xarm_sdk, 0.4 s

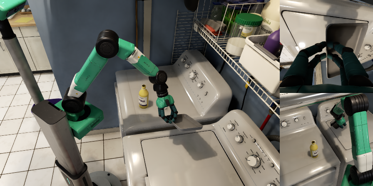R 308 -468 1133, -13 -46 -88, 83 -54 16, 0, tips 18 -5 145, 18 6 146, -18 6 145, -18 -6 145. Camera -363 -747 1940, 61 44 -65, 59 -81 0
arm.set_servo_cartesian([307.5, -467.6, 1133.2, 169.8, 26.6, 52.2])
arm.set_gripper_position(0)
arm.move_thumb(18.4, -5.3, 145.3)
arm.move_index(18.4, 6.5, 146.1)
arm.move_middle(-18.4, 6.3, 145.4)
arm.move_ring(-18.4, -5.6, 145.0)

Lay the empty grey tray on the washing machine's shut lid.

arm.set_servo_cartesian([281.1, -536.9, 1078.5, 165.3, 10.4, 54.3])
arm.move_thumb(18.4, 24.7, 124.4)
arm.move_index(18.4, -38.4, 107.7)
arm.move_middle(-18.4, -36.4, 109.1)
arm.move_ring(-18.4, 32.5, 116.9)
